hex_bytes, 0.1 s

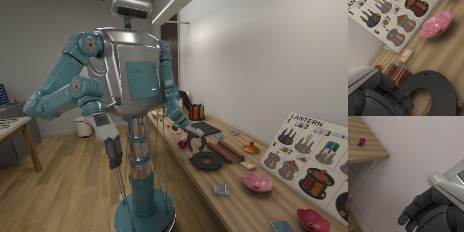R -183 257 400, 0 100 0, 60 0 -80, 30, tips 15 25 124, 21 69 125, 4 70 126. L 101 415 726, 0 100 0, -100 0 0, 30, tips 15 -24 124, 21 -69 126, 4 -69 125. Base. Camera 499, -1 31 95, 100 3 0

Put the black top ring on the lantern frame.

800800800800800800B038008008008008008008008008008047FA840800800800AA67FC81D8018007E07FA8007E1800800800800
